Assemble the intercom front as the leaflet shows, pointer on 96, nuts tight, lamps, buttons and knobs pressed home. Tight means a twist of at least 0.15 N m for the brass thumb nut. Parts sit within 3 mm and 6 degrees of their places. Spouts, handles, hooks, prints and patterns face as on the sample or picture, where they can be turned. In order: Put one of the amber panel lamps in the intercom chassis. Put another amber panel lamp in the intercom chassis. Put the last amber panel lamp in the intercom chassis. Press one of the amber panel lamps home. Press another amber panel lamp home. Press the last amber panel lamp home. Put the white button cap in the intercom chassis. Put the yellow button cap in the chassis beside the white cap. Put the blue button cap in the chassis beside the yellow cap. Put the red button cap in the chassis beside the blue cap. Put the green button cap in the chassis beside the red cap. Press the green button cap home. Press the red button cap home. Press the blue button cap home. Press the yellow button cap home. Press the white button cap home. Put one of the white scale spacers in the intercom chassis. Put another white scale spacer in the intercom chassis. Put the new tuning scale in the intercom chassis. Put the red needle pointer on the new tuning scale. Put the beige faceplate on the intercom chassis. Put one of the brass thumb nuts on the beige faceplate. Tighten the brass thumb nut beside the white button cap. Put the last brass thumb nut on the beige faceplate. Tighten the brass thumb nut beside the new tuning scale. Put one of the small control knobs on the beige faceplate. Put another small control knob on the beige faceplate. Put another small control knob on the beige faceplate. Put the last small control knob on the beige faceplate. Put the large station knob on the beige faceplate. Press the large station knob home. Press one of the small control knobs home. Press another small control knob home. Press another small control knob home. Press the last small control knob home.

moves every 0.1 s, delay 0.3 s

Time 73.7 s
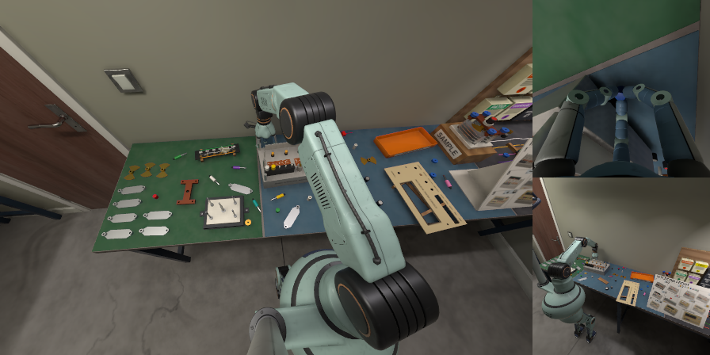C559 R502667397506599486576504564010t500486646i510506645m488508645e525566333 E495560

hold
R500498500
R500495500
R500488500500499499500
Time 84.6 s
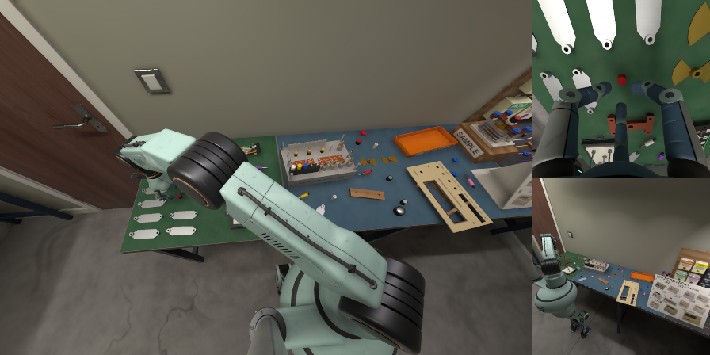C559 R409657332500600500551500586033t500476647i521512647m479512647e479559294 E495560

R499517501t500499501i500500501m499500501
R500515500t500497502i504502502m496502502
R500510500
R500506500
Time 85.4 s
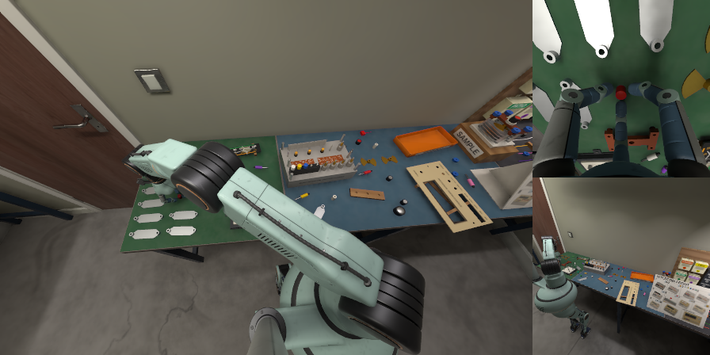C559 R408667332500600500551500586026t500478647i518510646m482510646e477566295 E495560

hold
Rt500506500i496498500m504498500
Rt500506500i496497500m503498500
Ri496497500
Rt500503498i497498498m504498498
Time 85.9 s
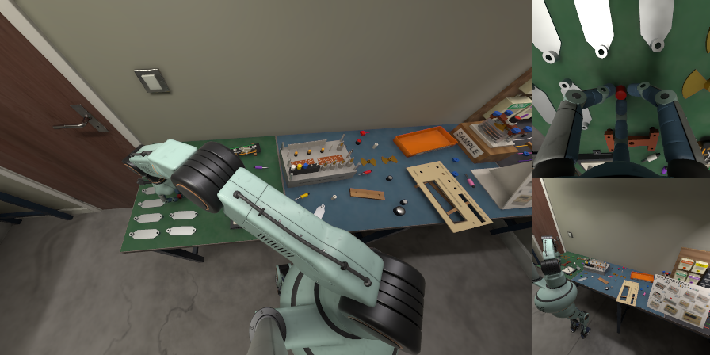C559 R408667332500600500551500586017t500482647i515509646m487507646e477566295 E495560

Rt500507495i491495494m510494494
Rt500512493i485492491m515491490
Rt500512494i485491491m516491490
Rt500512494i485491491
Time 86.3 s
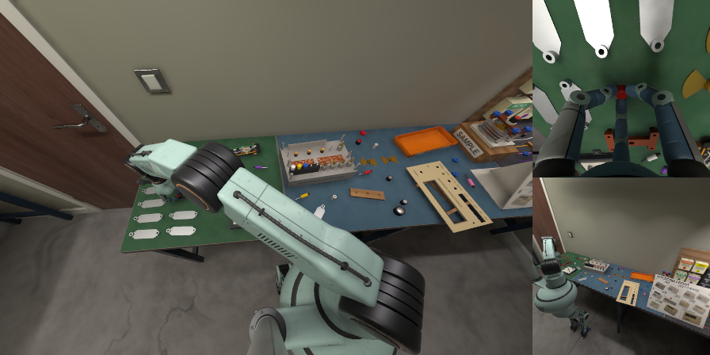C559 R408667332500600500551500586013t500486647i513508646m488507646e477566295 E495560

Ri484491491
hold
hold
hold
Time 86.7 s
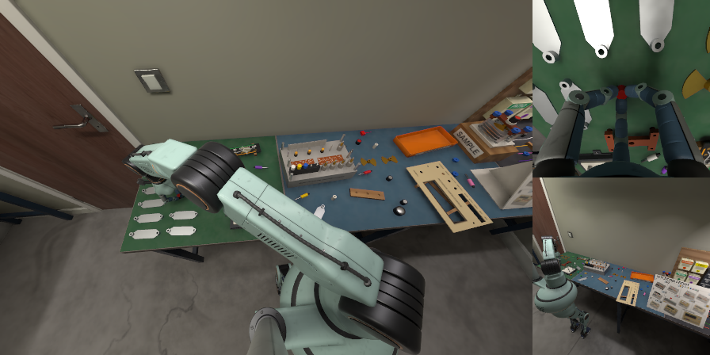C559 R408667332500600500551500586010t500487646i513507646m490506645e477566295 E495560

R500496500
R500491500
R506485501
R515480503
R528476505500501500500
R542475507
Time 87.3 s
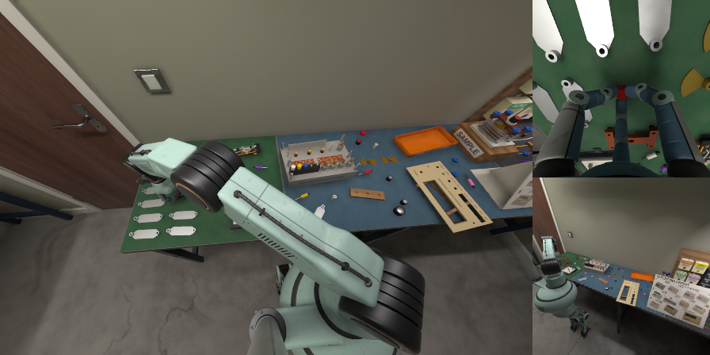C559 R408665332500600500551500586010t500487646i513507646m490506645e477565295 E495560

R552475509500501500500
R559475510500502499500
R562475510499502499500
R563475510
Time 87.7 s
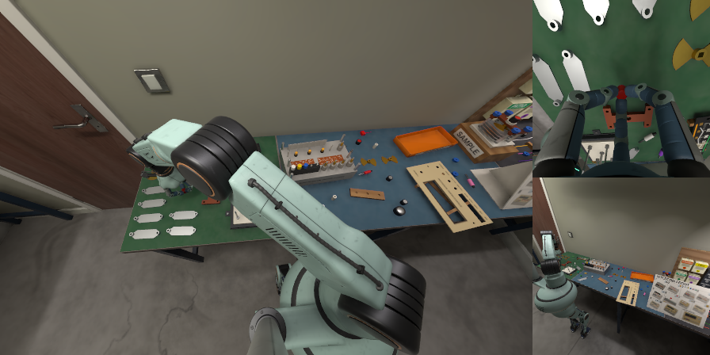C559 R420655334500600500552500585010t500487646i513507646m490506645e485550296 E495560

R563475511500502499500
R563475511500502499500
R563475511499502499500
R563476511499502499500
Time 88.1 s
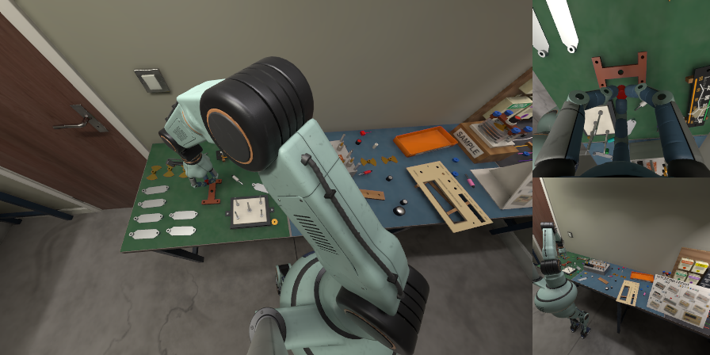C559 R447645339499600500554500584010t500487646i513507646m490506645e502530296 E495560

R564478511
R563481511500502499500
R565486512
R566491512500502499500
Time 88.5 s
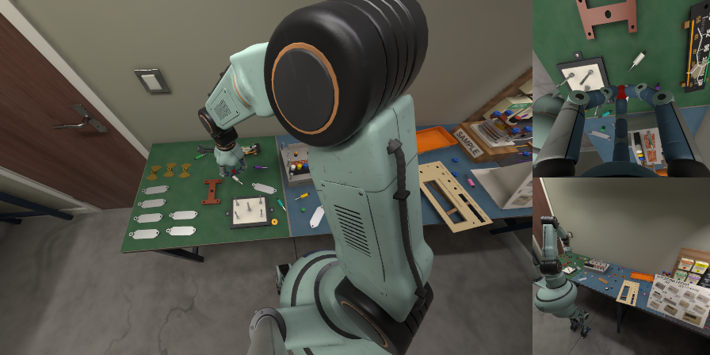C559 R471635343499600500556501583010t500487646i513507646m490506645e520517293 E495560

R566496512
R566499512500502499500
R567502513
R565505512500502499500
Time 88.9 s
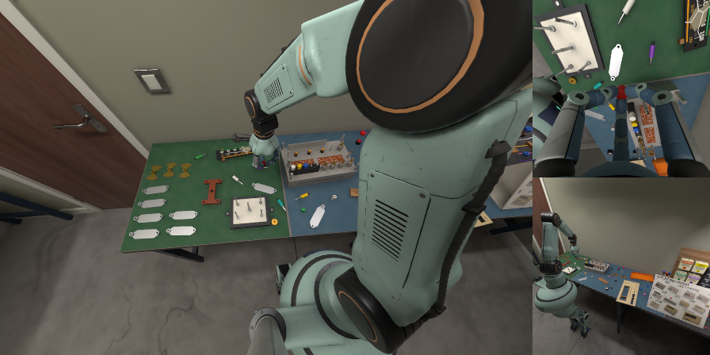C559 R504628348499600500559500581010t500487646i513507646m490506645e536509289 E495560

R558507511
R546509509500501499500
R532509506
R517507504
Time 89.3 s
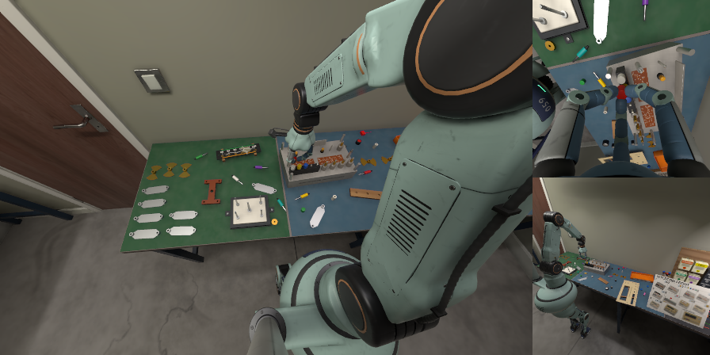C559 R533628353499600500561500579010t500487646i513507646m490506645e546508290 E495560

R507504502
hold
R500501500
hold
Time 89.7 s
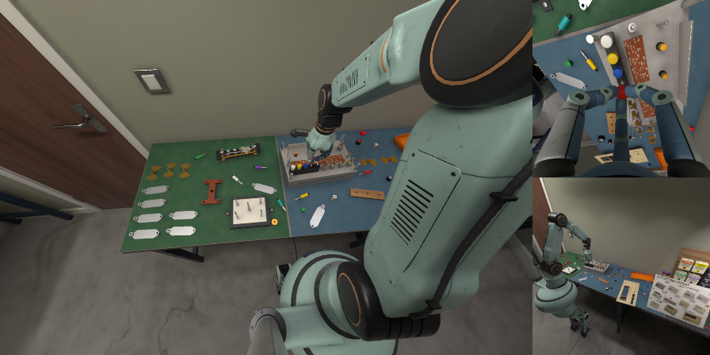C559 R547632356500600500562500579010t500487646i513507646m490506645e551509293 E495560

hold
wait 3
R501504500
R501509500
R501513499
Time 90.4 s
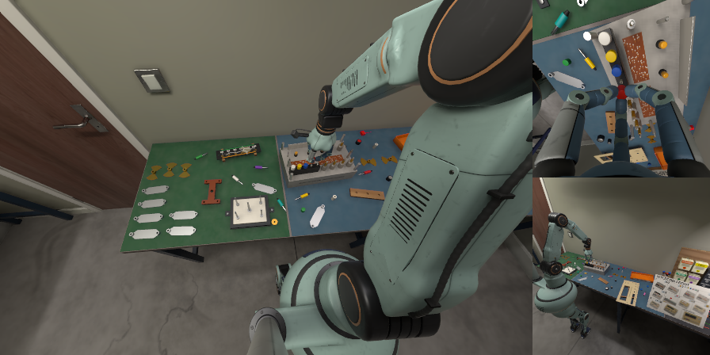C559 R548632356500600500562500579010t500487646i513507646m490506645e551509293 E495560

R501515499
R501514500
R500511500
R500507500
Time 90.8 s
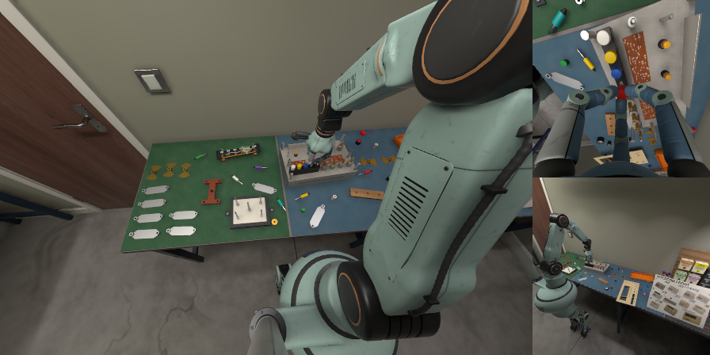C559 R548636356500600500562500579010t500487646i513507646m490506645e551511295 E495560

R500505500
Ri483491490
hold
hold
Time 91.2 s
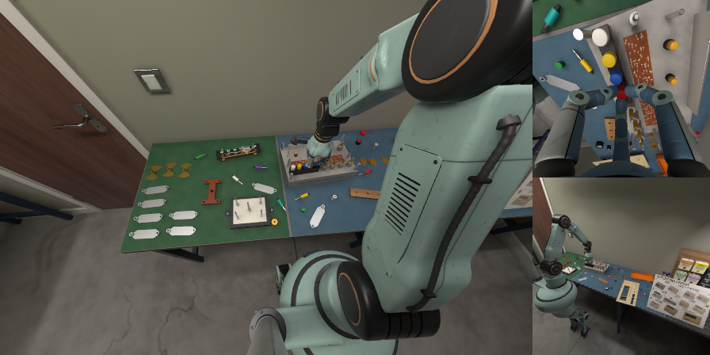C559 R548640356500600500562500579010t500487646i513507646m490506645e551513299 E495560

Rt500509496i487493493m512493493
Rt500503499i496498498m504498498
Rt500499500i501500500m499501500
Rt500497500i503502500m497502500
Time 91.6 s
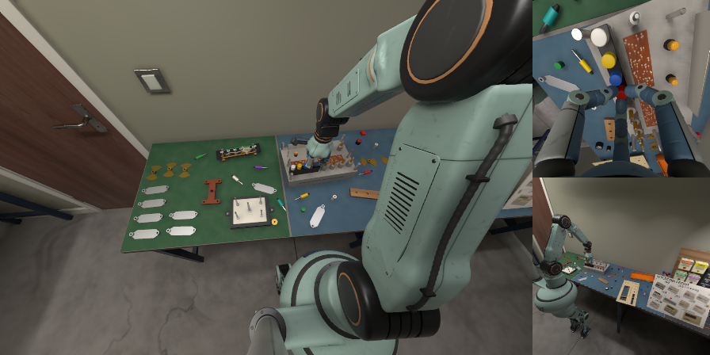C559 R549641356500600500562500579010t500487646i512507646m490506645e551513299 E495560

Rt500496500i504502500m496502500
hold
Rt500497500i502501500m497502500
Rt500498500m497502500
Rt500498501i501501501m497501501
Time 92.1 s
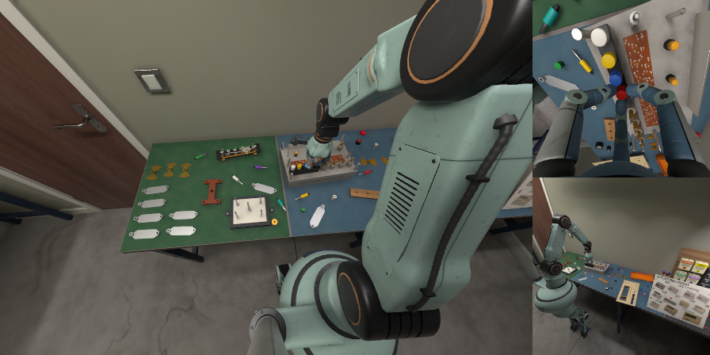C559 R549641356500600500562500579017t500483646i515509646m487508646e551513299 E495560

Rm498501501
Rt500499500
R499499501
R499498501
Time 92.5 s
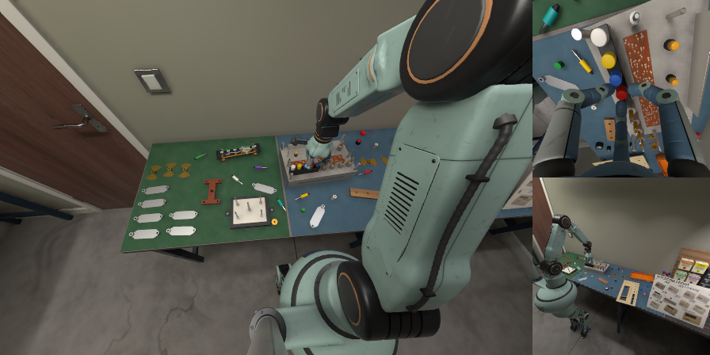C559 R549641356500600500562500579025t500480647i518510647m482510646e551513299 E495560

R499493500500501500500
R497488499
R489486494500501500500
R480486488500502500500t500496500i503502500m496502500
R468489479499504500500
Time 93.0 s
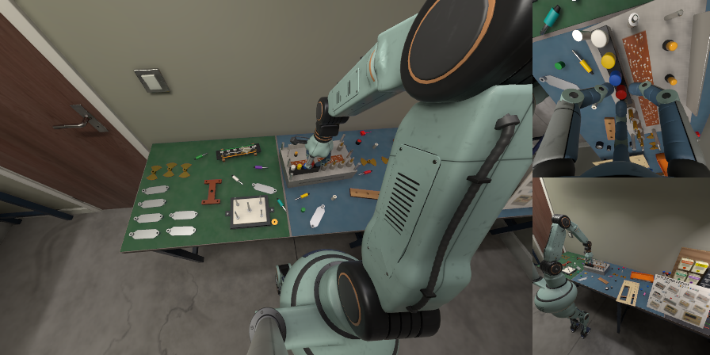C559 R548640356500600500562500578025t500479646i518511647m482510646e551512298 E495560

R457494472499505500500
R450498467500506500500m499501500
R447501465500507500500
R445502464500507501500
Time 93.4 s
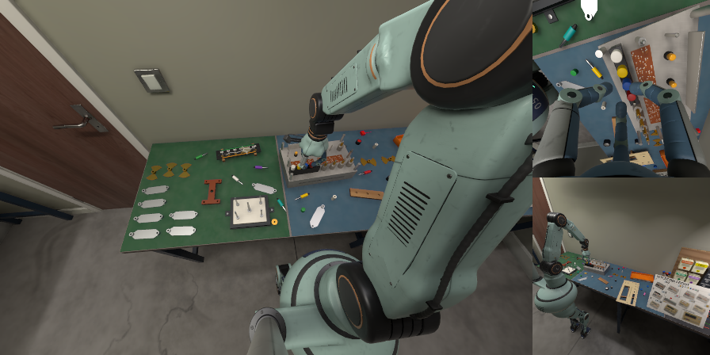C559 R539634351500600500565500576031t500476646i520512647m480511646e548509292 E495560

R446502465500507501500
R451501469499506501500
R459501473499505501500
R471501481
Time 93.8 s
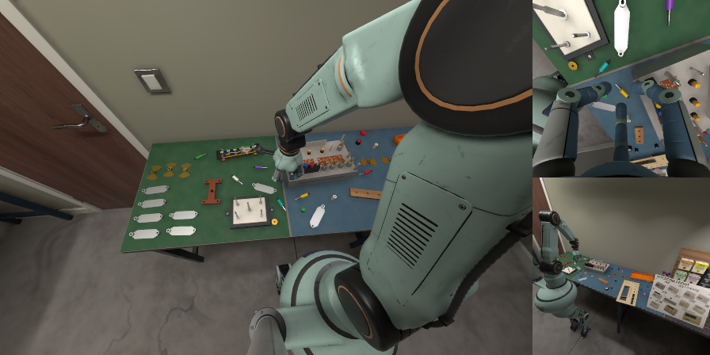C559 R516634335501600500572499569033t500475646i521513647m479512647e540506284 E495560

R483501489500502501500
R492501495
R498501499499501500500
R500500500
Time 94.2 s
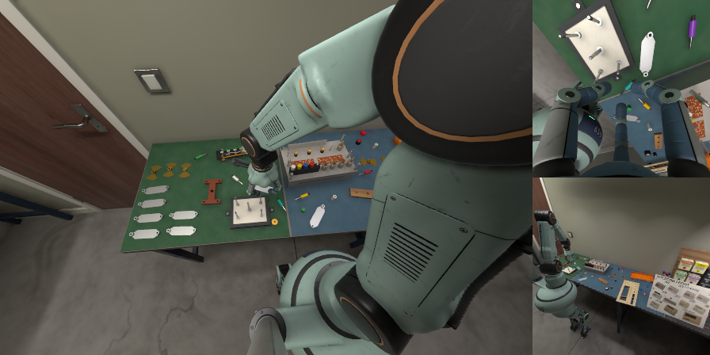C559 R499634324500600500577500564033t500475646i521513647m479512647e534506280 E495560

hold
hold
B500497500
B500493500
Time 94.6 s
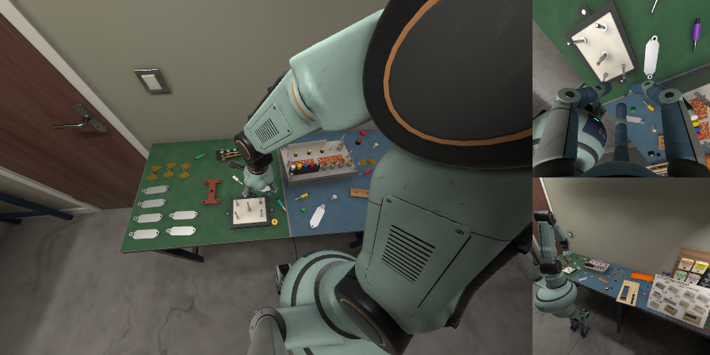C559 R496635322500600500578500563033t500475646i521513647m479512647e533506280 E495560

B500489500
B500484500
B501479500
B501475500
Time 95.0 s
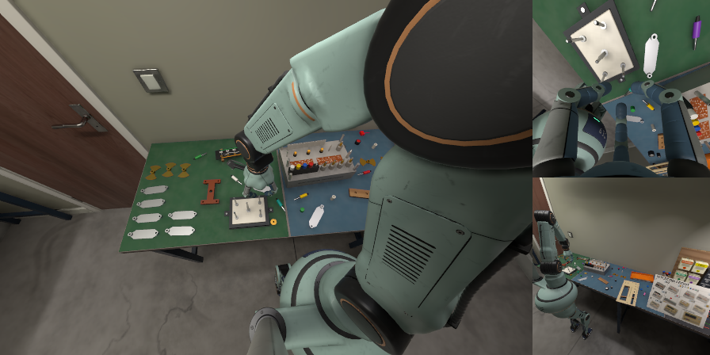C559 R496635322500600500578500563033t500475646i521513647m479512647e534506280 E495560

B500472500
B500470501
B501468501
B501465500
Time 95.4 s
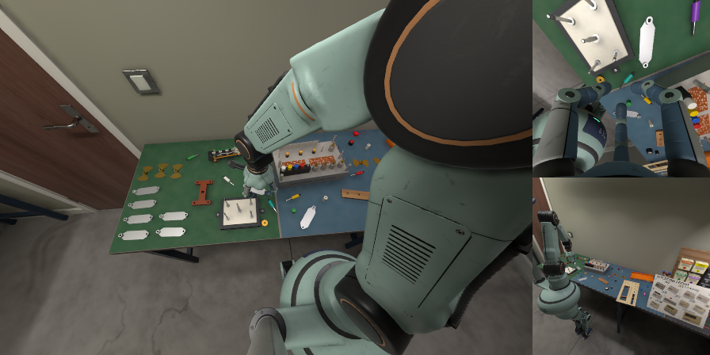C559 R496635322500600500578500563033t500475646i521513647m479512647e532506280 E495560

B501464500
B501463500
B500463500
B500464500
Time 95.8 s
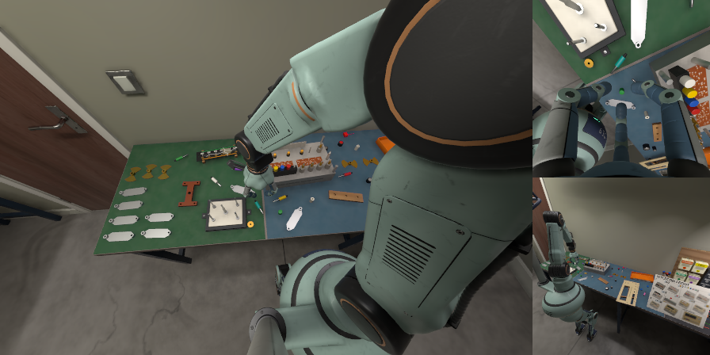C559 R496635322500600500578500563033t500475646i521513647m479512647e531506280 E495560

B501465501
B501467501
B500469500
B500472500
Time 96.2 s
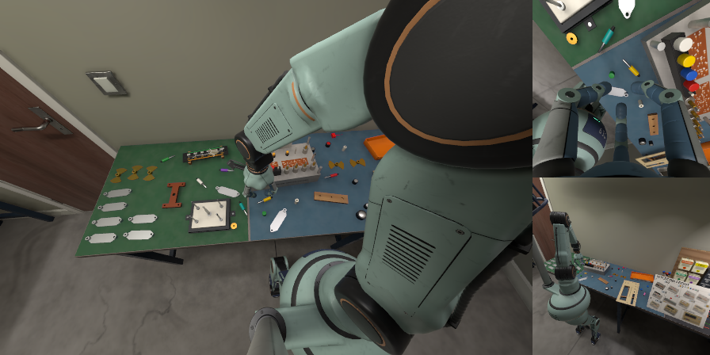C559 R496635322500600500578500563033t500475646i521513647m479512647e531506280 E495560

B501476500
B501480500
B500483500
B500488500
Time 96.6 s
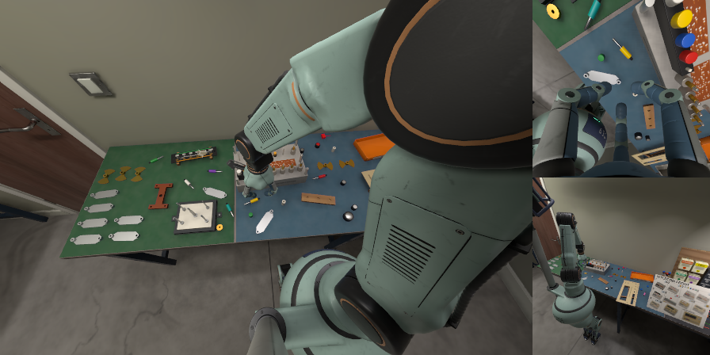C559 R496635322500600500578500563033t500475646i521513647m479512647e533506280 E495560

B500492500
hold
hold
hold
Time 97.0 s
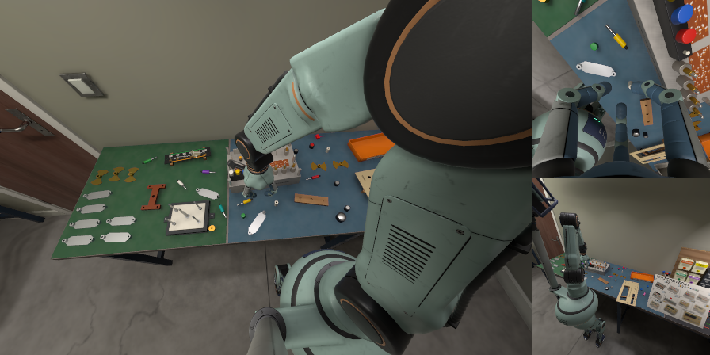C559 R496635322500600500578500563033t500475646i521513647m479512647e532506280 E495560

hold
hold
R496504497
R490510494500501500500
